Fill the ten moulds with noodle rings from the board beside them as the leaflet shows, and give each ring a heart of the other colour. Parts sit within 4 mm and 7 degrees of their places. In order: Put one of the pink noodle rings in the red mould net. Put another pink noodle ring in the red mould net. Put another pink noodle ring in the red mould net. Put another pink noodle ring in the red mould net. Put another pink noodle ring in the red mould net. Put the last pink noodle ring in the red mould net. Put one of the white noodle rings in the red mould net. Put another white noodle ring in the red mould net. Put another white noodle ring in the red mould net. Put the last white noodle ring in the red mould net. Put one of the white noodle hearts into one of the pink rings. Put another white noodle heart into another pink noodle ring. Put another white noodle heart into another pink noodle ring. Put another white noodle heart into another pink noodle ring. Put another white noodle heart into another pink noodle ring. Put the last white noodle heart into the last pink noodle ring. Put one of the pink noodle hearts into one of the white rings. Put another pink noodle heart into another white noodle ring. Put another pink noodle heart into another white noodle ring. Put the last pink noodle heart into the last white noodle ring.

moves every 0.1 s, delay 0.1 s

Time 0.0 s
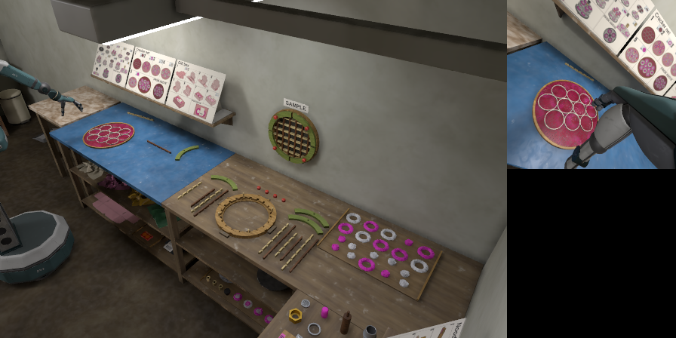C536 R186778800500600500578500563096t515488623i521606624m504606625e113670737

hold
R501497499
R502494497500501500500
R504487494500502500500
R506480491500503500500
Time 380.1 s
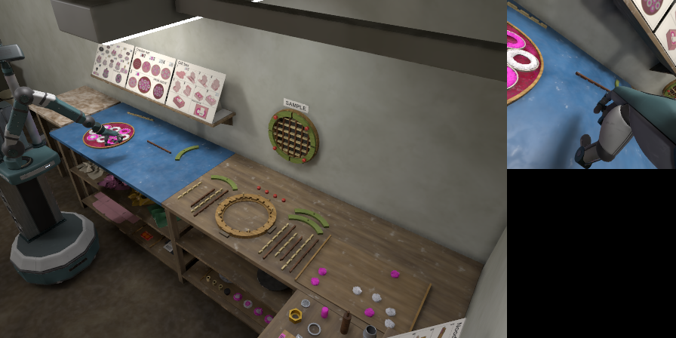C536 R268819756500600500590500544030t515516607i516578608m506543574e181709712

B547500500
B550500500
B553500500
B555500500
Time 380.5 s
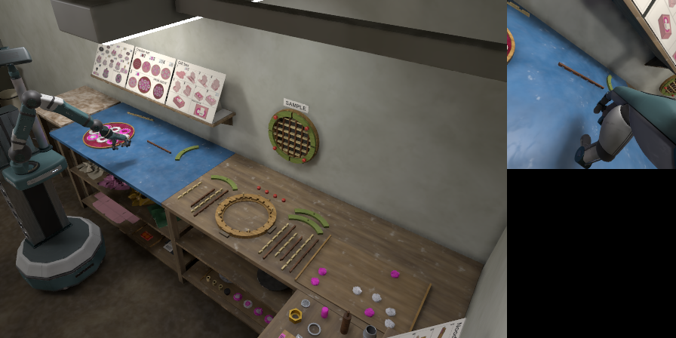C536 R283819744500600500590500544030t515516607i516578608m506543574e198709699

B557500500
B559500500
B561500500
B563500500
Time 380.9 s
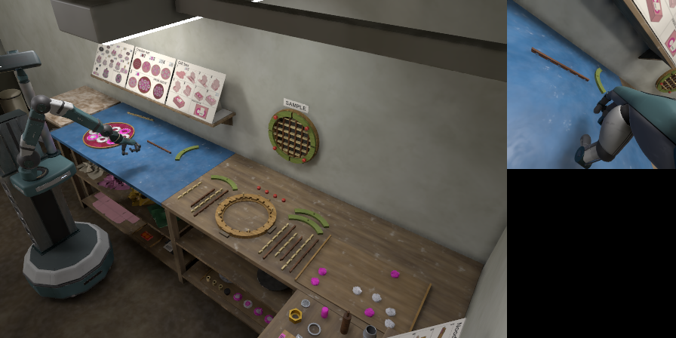C536 R303819729500600500590500544030t515516607i516578608m506543574e218709684

B566500500
B568500500
B569500499
B570500499
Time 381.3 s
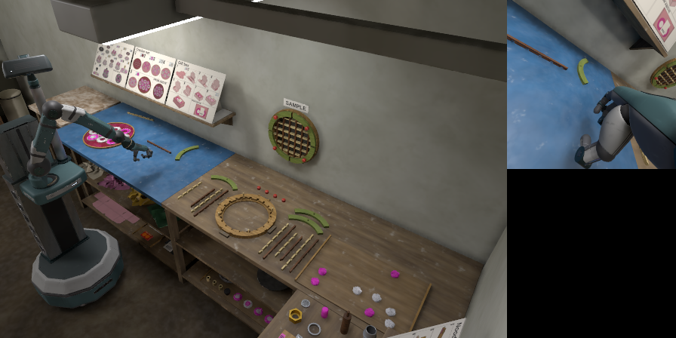C536 R327819711500600500590500544030t515516607i516578608m506543574e242709666

B571500500
B573500500
B574500500
B575500500
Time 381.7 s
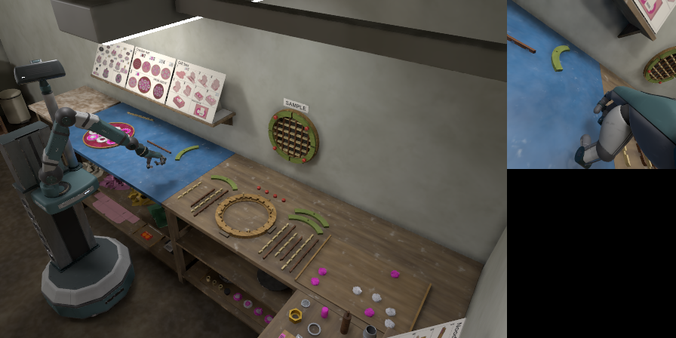C536 R352819692500600500590500544030t515516607i516578608m506543574e267709647

B575500500
B576500500
B576500500
B576500500
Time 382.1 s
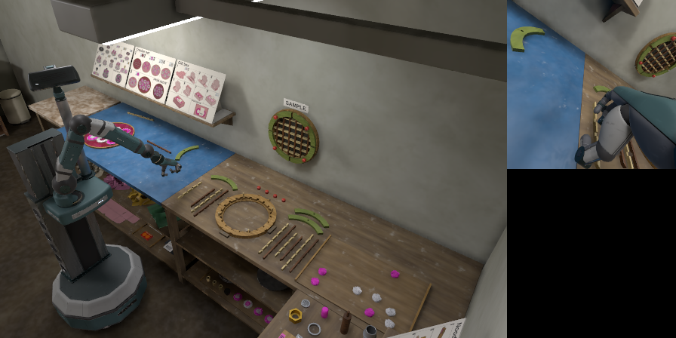C536 R382819670500600500590500544030t515516607i516578608m506543574e293709627

B577500500
B577500500
B577500500
B576500500
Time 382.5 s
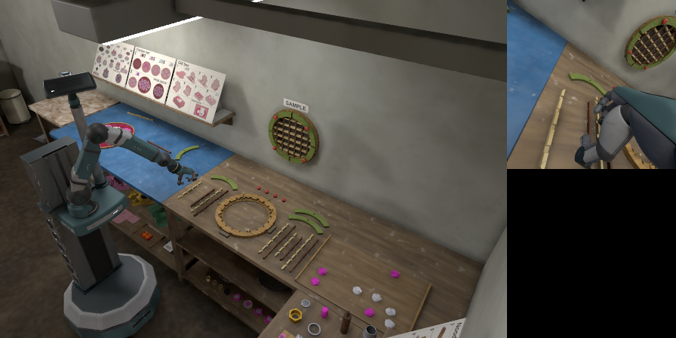C536 R409819650500600500590500544030t515516607i516578608m506543574e320709607

B576500500
B575500500
B574500500
B573500500
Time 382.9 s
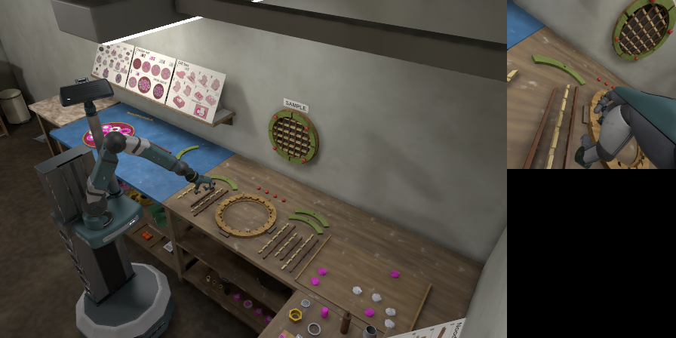C536 R432819633500600500590500544030t515516607i516578608m506543574e346709587

B572500500
B572500499
B570500499
B568500500
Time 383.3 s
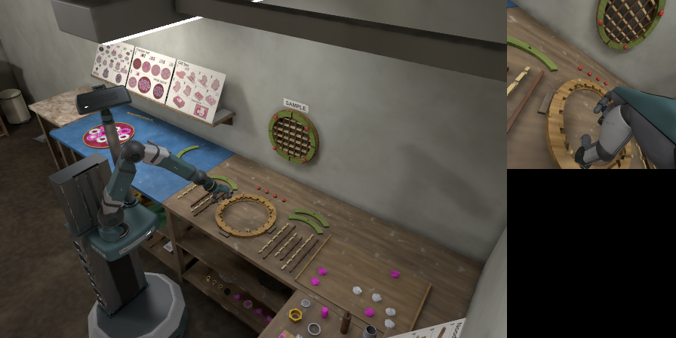C536 R459819611500600500590500544030t515516607i516578608m506543574e371709569

B567500500
B565500500
B563500500
B561500500
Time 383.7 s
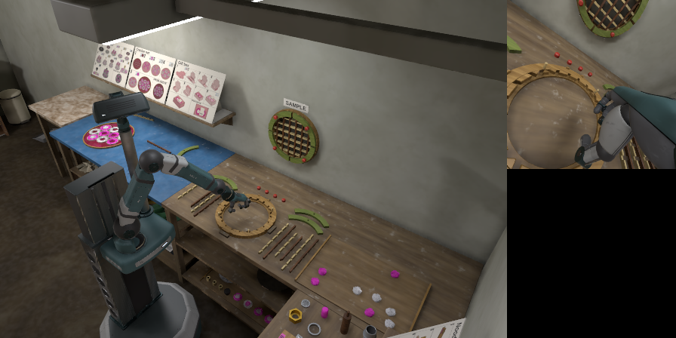C536 R482819595500600500590500544030t515516607i516578608m506543574e394709551

B559500500
B556500500
B554500500
B552500500
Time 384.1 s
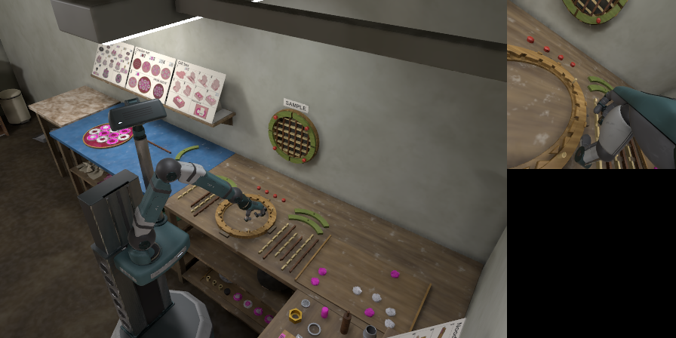C536 R499819582500600500590500544030t515516607i516578608m506543574e414709536

B549500500
B546500500
B544500500
B541500500
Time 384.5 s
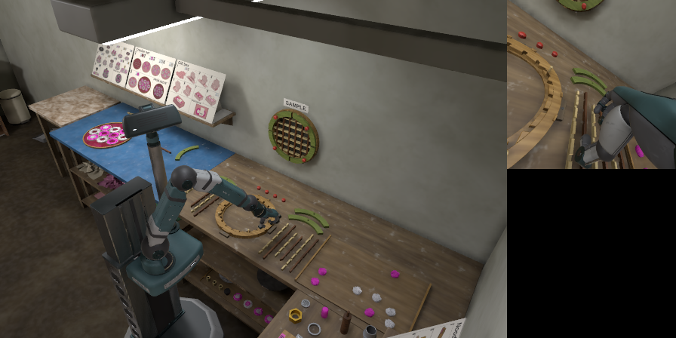C536 R515819569500600500590500544030t515516607i516578608m506543574e430709524

B538500500
B535500500
B532500500
B529500500
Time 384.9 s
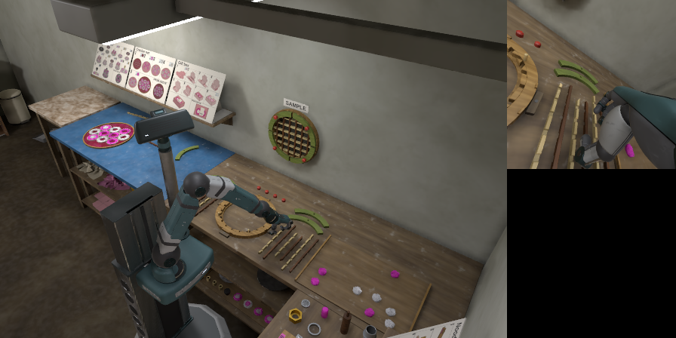C536 R528819560500600500590500544030t515516607i516578608m506543574e443709515

B525500500
B522500500
B519500500
B516500500
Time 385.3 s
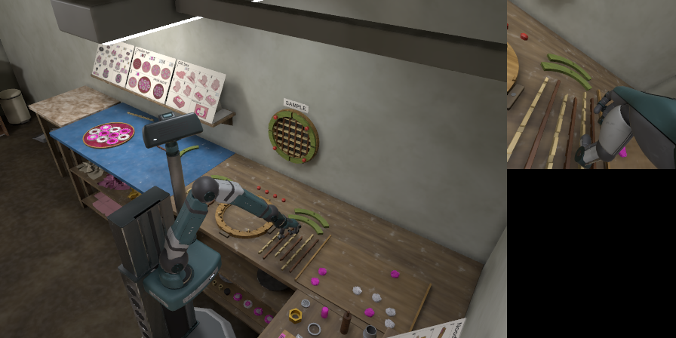C536 R536819554500600500590500544030t515516607i516578608m506543574e451709509

B512500500
B509500500
B505500500
hold
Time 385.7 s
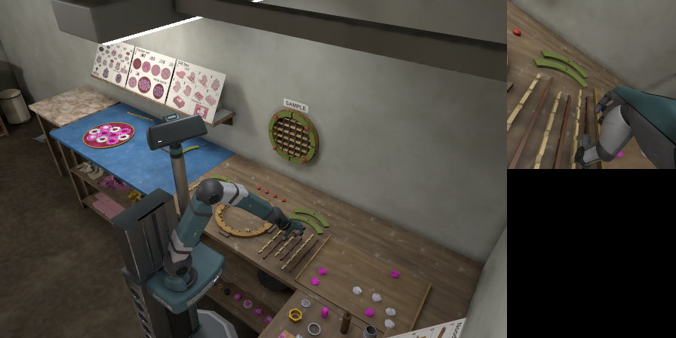C536 R539819551500600500590500544030t515516607i516578608m506543574e454709506

hold
R503500497500501500500
R509501491500502500500
R515503485500504500500
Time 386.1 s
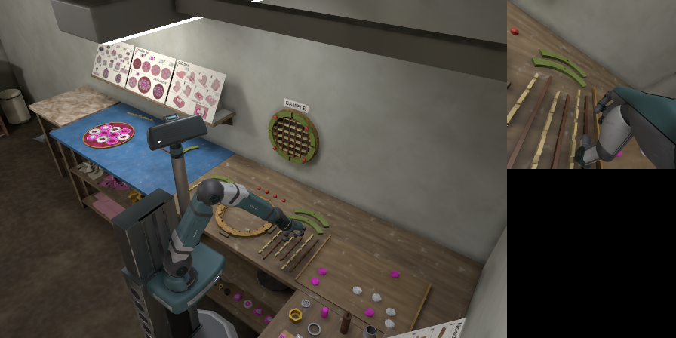C536 R541819550500600500591500542030t515516607i516578608m506543574e455710506

R521504479500506500500
R529505472500508499500
R535505466500509499500
R538505463500509500500
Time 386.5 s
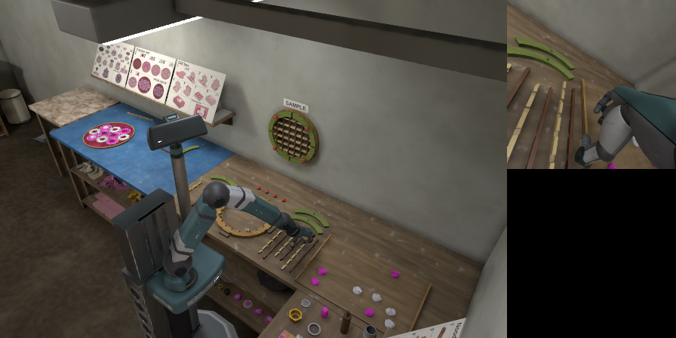C536 R553821539500600500595500532030t515516607i516578608m506543574e462713504

R538506462500509500500
R538506461500508499500
R538506461500508499500
R538506461500508499500
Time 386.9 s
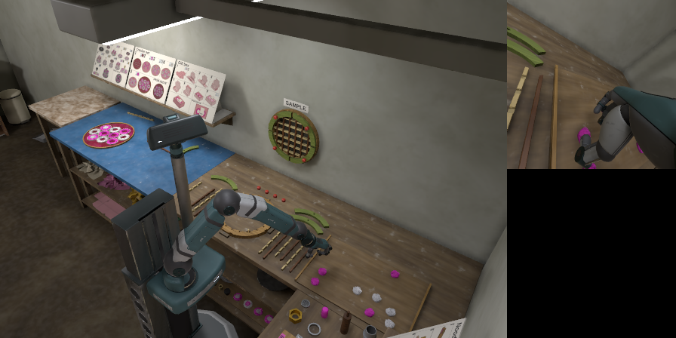C536 R571824522500600500598500518030t515516607i516578608m506543574e472720500

R539506462500507499500
R538507462500507500500
R538507462500507500500
R536508463500506499500
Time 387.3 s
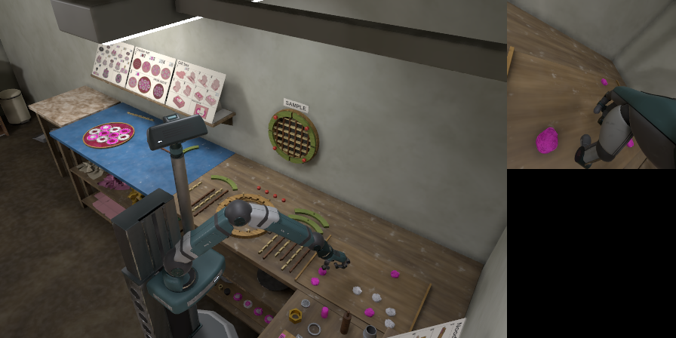C536 R586827509499600500600501509030t515516607i516578608m506543574e482729495

R533508466500505499500
R527509472500504499500
R521509478500503499500
R514508486500502499500
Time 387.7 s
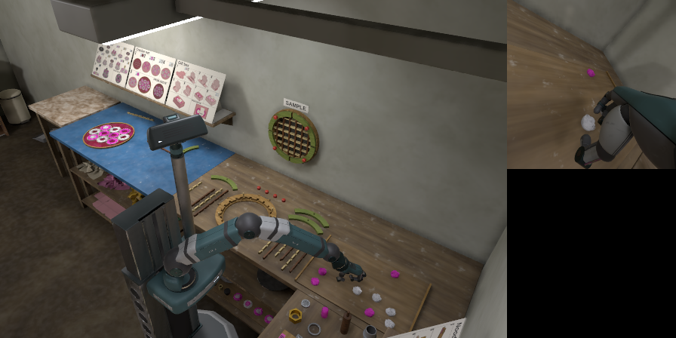C536 R599831496499600500600501502030t515516607i516578608m506543574e490740491

R507507492
R503505496
R501501499
hold
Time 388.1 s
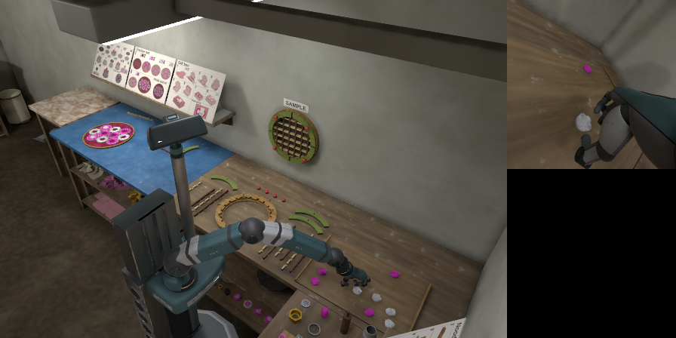C536 R601833495500600500600500501030t515516607i516578608m506543574e492743490

hold
R501501500
R503503500
R506506499
R507509499
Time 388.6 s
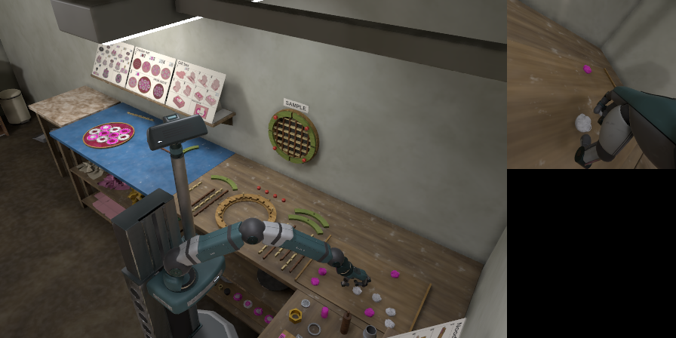C536 R602833495500600500600500501030t515516607i516578608m506543574e493745490

R507513500
R506515500
R505515500
R503512499
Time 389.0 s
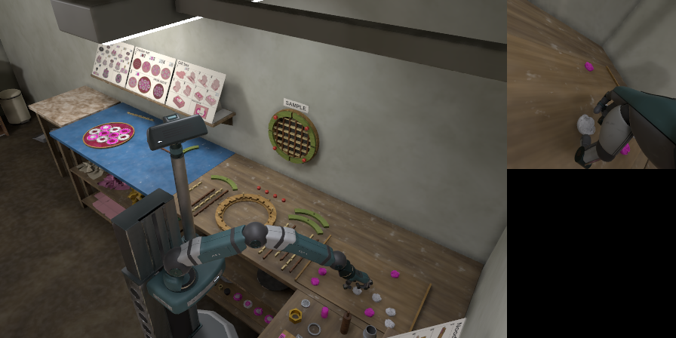C536 R605839495500600500600500501030t515516607i516578608m506543574e496751490

R501508500
R500505500
hold
hold
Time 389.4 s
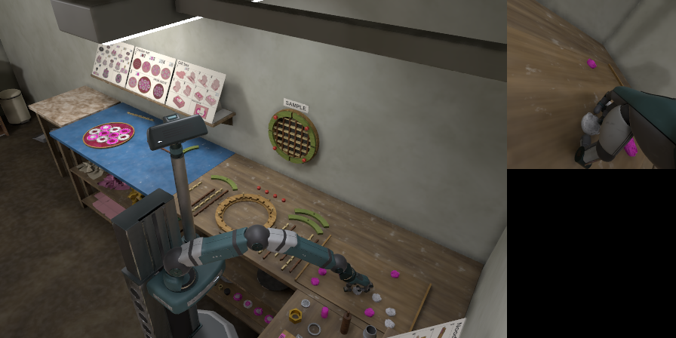C536 R605843495500600500600500501030t515516607i516578608m506543574e497752490

hold
R500500500t501504499i501495500
hold
Rt501506499i500495500
Ri500495500
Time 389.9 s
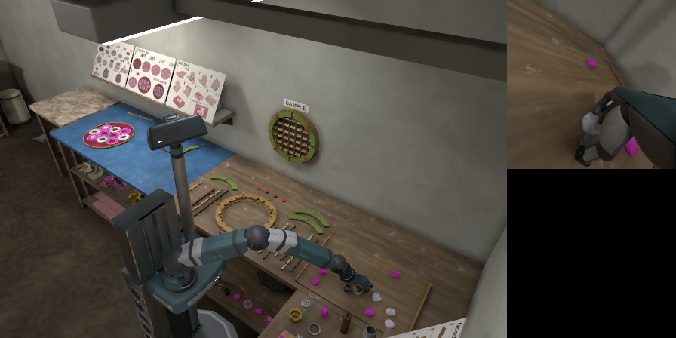C536 R605843495500600500600500501024t516520606i517574608m506543574e497752490

Ri500495500
Rt500498500i500499499
Rt500501499i501497498m500500498
R500500500500500500500t500504499i501496498m500500497
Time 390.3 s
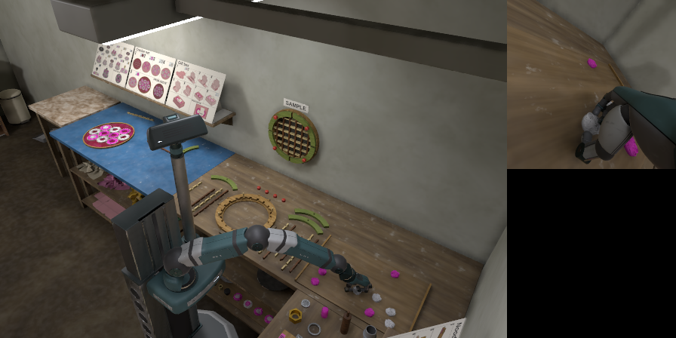C536 R605843495500600500600500501023t516520606i517572608m506543574e497752490

R500497500m500500497
R500492499t501506499i501494499m500500497
R497485501m500500497
R494478505500499500500m500500497
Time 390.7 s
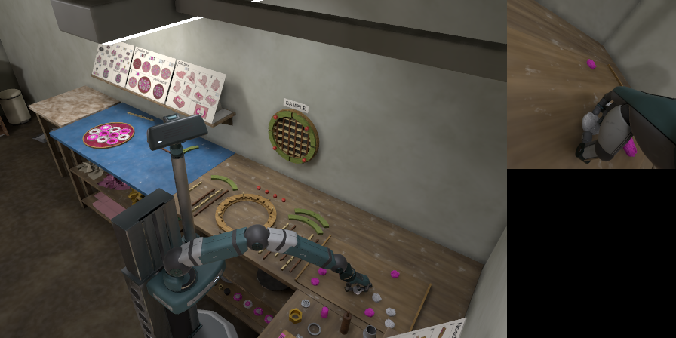C536 R605840495500600500600500501021t517521606i517571607m506543570e496750490

R486474513500498500500t500506499m500500497
R477475522500497500500m500500497
R469479529500495500500
R465484534500494501500m500500497
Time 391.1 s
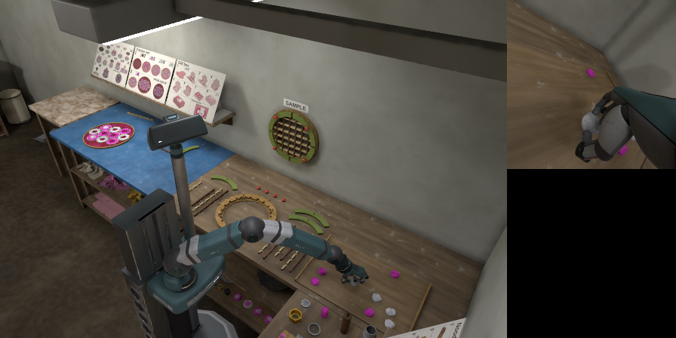C536 R596829503501600500600499506020t517522606i517571608m506543566e488737493

R464489535500494501500
R463492536500494501500
R462493537500493501500i500494498m500501498
R462494537500493501500
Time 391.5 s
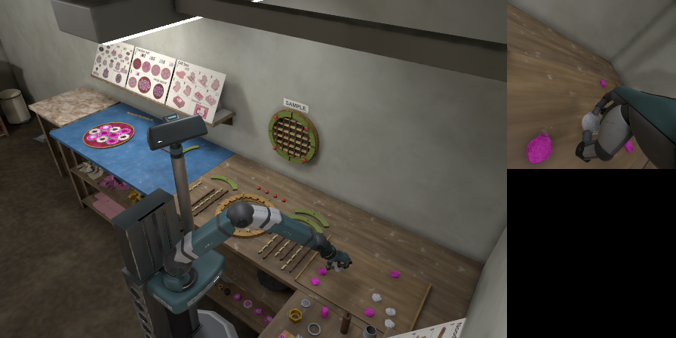C536 R581825516501600500599499514020t517522606i517571608m506543564e478725498

R463495537500493501500
R463495537500492501500
R463495537500492500500
R462495538500492500500
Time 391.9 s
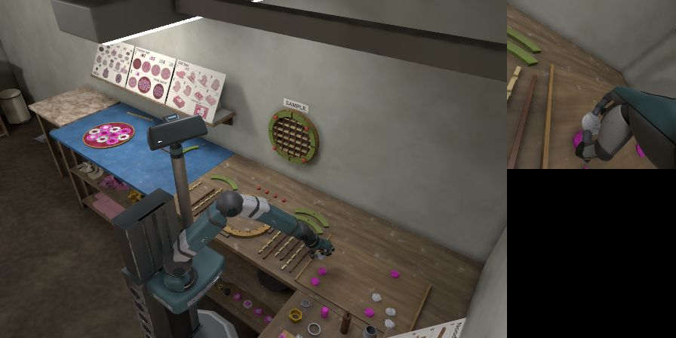C536 R563823533501600500596499527020t517522606i517571608m506544563e468717503

R462495538500492501500
R462495538500491501500
R464495537500491501500
R465495535500491501500
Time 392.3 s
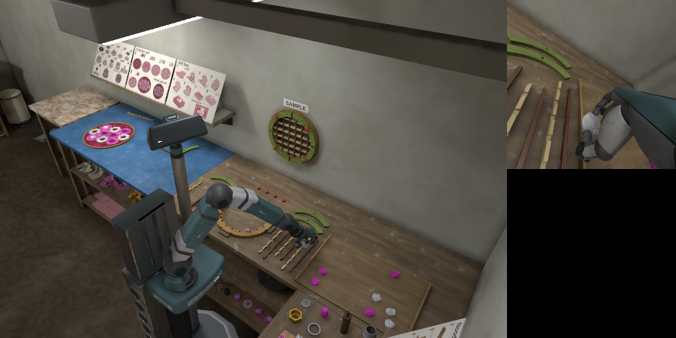C536 R549821546501600500592500538020t517522606i517571608m506544563e459712506

R469496531500492501500
R474496526501494500500
R481497520501495500500
R487499514
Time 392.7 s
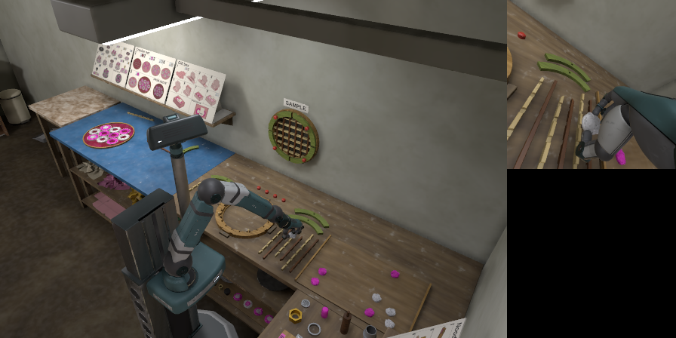C536 R536819557501600500588499548020t517522606i517571608m506544563e453710508

R493499508500498501500
R496499504
hold
hold
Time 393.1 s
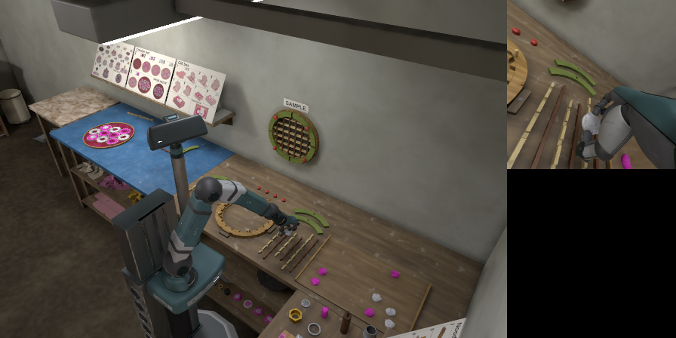C536 R534819560500600500587500550020t517522606i517571608m506544563e452709509

hold
hold
B497500500
B493500500
B489500500
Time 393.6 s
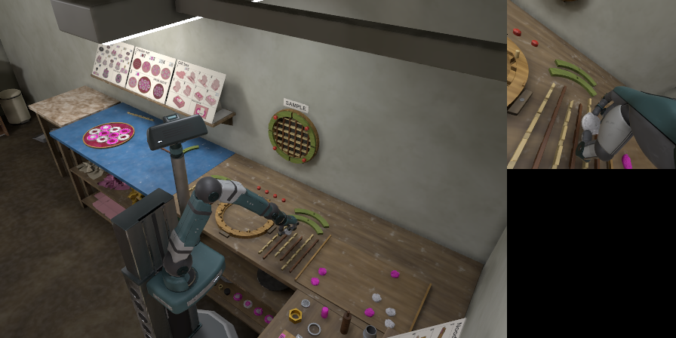C536 R533819561500600500587500550020t517522606i517571608m506544563e451709510

B486500500
B482500500
B479500500
B475500500
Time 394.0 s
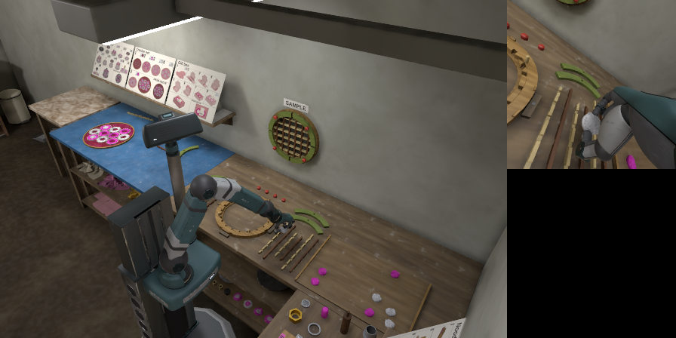C536 R525819566500600500587500550020t517522606i517571608m506544563e445709514

B472500499
B468500499
B465500500
B462500500
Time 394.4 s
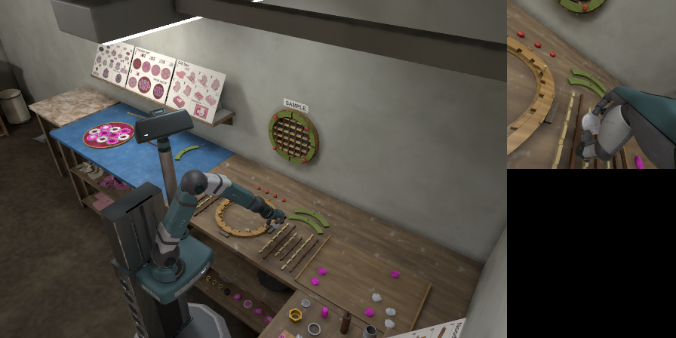C536 R514819575500600500587500550020t517522606i517571608m506544563e434709522

B459500500
B455500499
B452500499
B450500500
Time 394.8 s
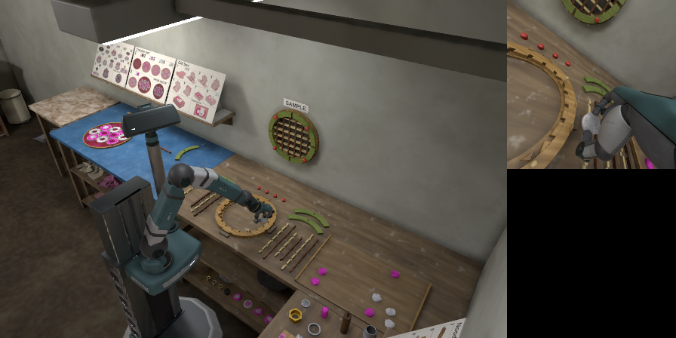C536 R501819585500600500587500550020t517522606i517571608m506544563e419709534

B447500500
B445500500
B442500499
B440500499
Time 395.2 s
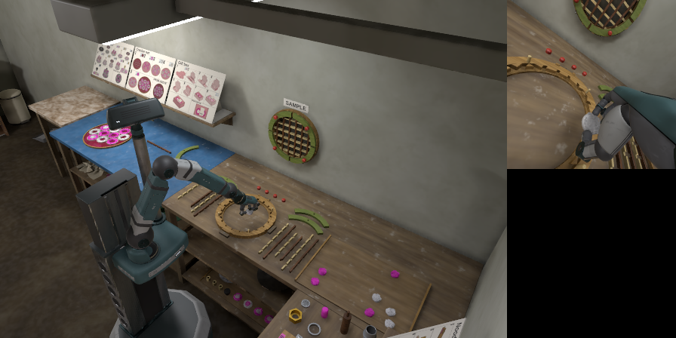C536 R482819599500600500587500550020t517522606i517571608m506544563e400709548

B438500499
B436500500
B433500500
B432500499
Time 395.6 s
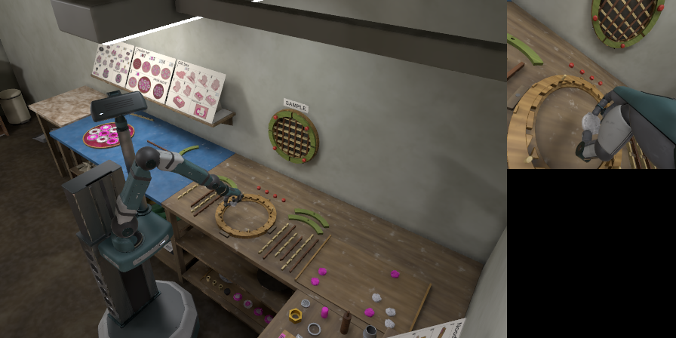C536 R460819616500600500587500550020t517522606i517571608m506544563e378709565

B430500499
B429500499
B427500499
B426500499
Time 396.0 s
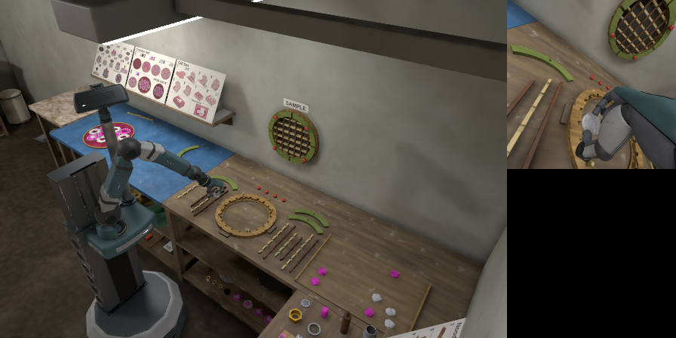C536 R435819634500600500587500549020t517522606i517571608m506544563e353709584

B426500500
B425500500
B424500499
B424500499
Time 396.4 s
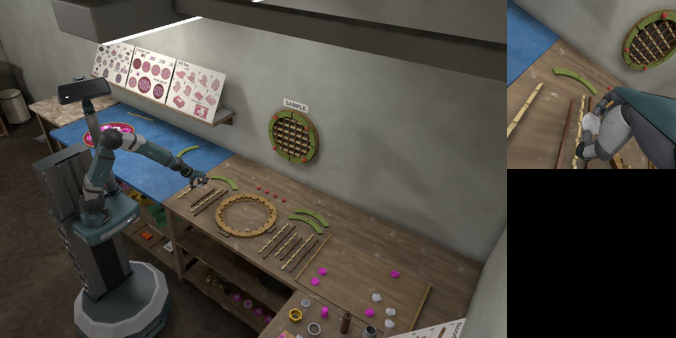C536 R406819657500600500587500549020t517522606i517571608m506544563e327709604

B424500499
B423500499
B423500499
B424500500
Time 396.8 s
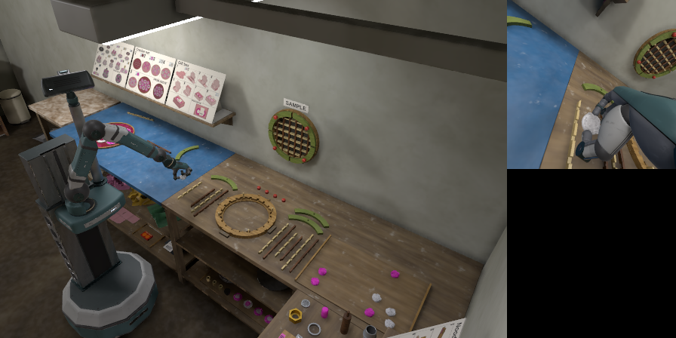C536 R383819674500600500587500549020t517522606i517571608m506544563e301709624

B425500500
B425500499
B425500499
B426500499
